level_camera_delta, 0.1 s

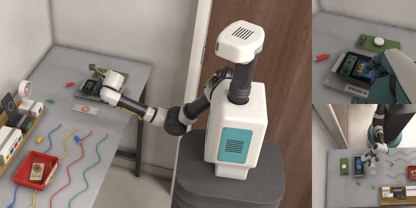R -179 1301 1580, -51 85 12, 24 1 97, 31, tips 15 15 124, 15 78 125, 7 44 74, -10 40 66, -22 40 58. Base. Camera 2230, 5 65 76, 100 -7 0

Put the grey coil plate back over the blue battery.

R475509458501499502499t500500500i500500500m500501499r500500500l500500500 B500500500
